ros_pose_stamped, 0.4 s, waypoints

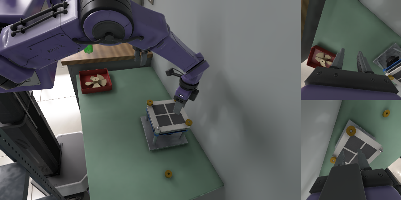R 593 -257 189, 1 0 -100, -74 -67 0, 40. L 502 88 194, 0 0 -100, 44 -90 0, 40. Base. Camera 288 -655 696, 27 64 -71, 96 -27 13
right_pose: {position: {x: 0.5928, y: -0.2572, z: 0.1886}, orientation: {x: -0.914, y: 0.407, z: -0.003, w: 0.000}}
right_gripper: {position: 0.0400}
left_pose: {position: {x: 0.5018, y: 0.0884, z: 0.1944}, orientation: {x: 0.974, y: 0.227, z: 0.000, w: 0.000}}
left_gripper: {position: 0.0399}
base: {forward: 0.0000, left: 0.0000, turn_left: 0.000}

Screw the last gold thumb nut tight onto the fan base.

right_pose: {position: {x: 0.5397, y: -0.3814, z: 0.1584}, orientation: {x: -0.985, y: 0.172, z: 0.002, w: -0.003}}
left_pose: {position: {x: 0.5021, y: 0.0885, z: 0.1942}, orientation: {x: 0.974, y: 0.227, z: 0.000, w: 0.000}}
